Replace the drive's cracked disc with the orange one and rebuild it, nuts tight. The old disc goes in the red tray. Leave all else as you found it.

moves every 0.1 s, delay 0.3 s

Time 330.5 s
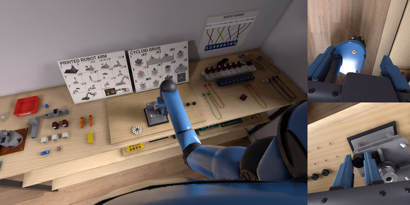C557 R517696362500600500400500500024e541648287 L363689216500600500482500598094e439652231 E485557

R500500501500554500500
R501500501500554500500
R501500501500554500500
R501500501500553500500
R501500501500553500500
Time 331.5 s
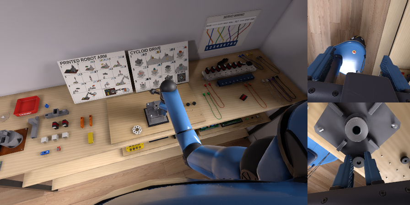C557 R517696362500600500547500588024e541648287 L363689216500600500482500598094e439652231 E485557

hold
R500500500500502500500
hold
hold
hold
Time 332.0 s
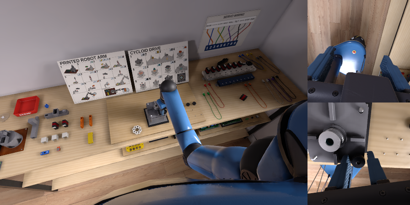C557 R517696362500600500588500547031e541648286 L363689216500600500482500598094e439652231 E485557

hold
R500500500500475500500
R501500500500450500500
R501500500500442500500
R500500500500441500500
R500499500500441500500
R500499500500441500500
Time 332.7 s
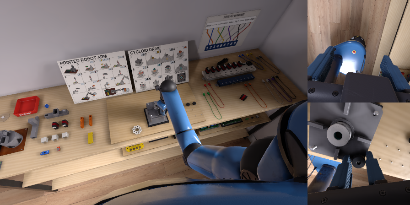C557 R517696362500600500565500576030e541648286 L363689216500600500482500598094e439652231 E485557

R500500500500442499500
R500500500500442499500
R500500500500441500500
R500500500500441500500
R500500499500441500500
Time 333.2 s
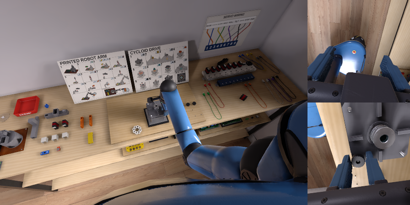C557 R517696362500600500460500592030e541648287 L363689216500600500482500598094e439652231 E485557

R500500499500441500500
R500500500500442500500
R500499500500442500500
R500499500500441500500
R500500500500441499500
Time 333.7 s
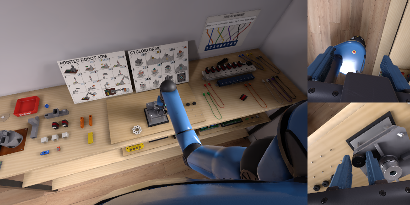C557 R517696362500600500400500503030e541648286 L363689216500600500482500598094e439652231 E485557

R500500500500441499500
R500500500500441500500
R500500500500442500500
R501500500500442500500
R500499500500441500500
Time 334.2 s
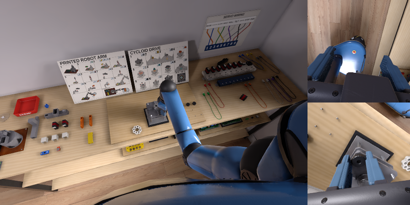C557 R517696362500600500454500411030e541648287 L363689216500600500482500598094e439652231 E485557

R500499500500441500500
R500500500500441500500
R500500500500441500500
R500500500500442500500
R500500499500446500470
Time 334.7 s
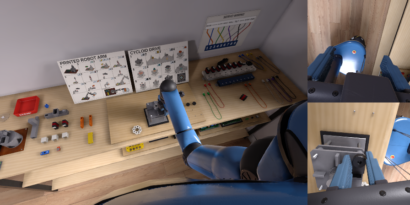C557 R517696362500600500560500420030e541648287 L363689216500600500482500598094e439652231 E485557

R500500499500466500500
hold
hold
hold
hold
